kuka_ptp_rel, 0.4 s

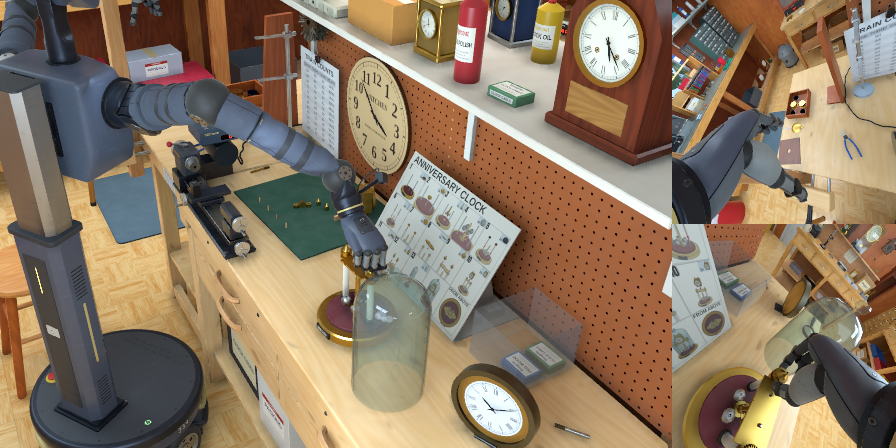R joints 43 124 -95 76 85 -44 87, 34 -851 177, 0 0 -100, -47 -88 0, 9, tips 15 30 124, 16 64 125, 7 45 63, -10 42 56, -22 41 51. L joints 110 42 -72 101 79 -98 56, 541 176 456, 0 0 -100, -100 0 0, 96, tips 15 12 123, 21 -106 124, 4 -106 125, -13 -107 122, -28 -104 102. Torso joints 712. Base. Camera -1114 -1381 1111, 74 40 -54, 48 -88 0

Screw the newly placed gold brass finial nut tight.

R: PTP_REL {A1 -5.59, A2 -12.76, A3 9.45, A4 -20.58, A5 10.39, A6 -29.92, A7 22.98}
R: GRIP(0.0)
L: PTP_REL {A1 0.00, A2 0.09, A3 0.03, A4 0.09, A5 0.03, A6 -0.01, A7 0.01}
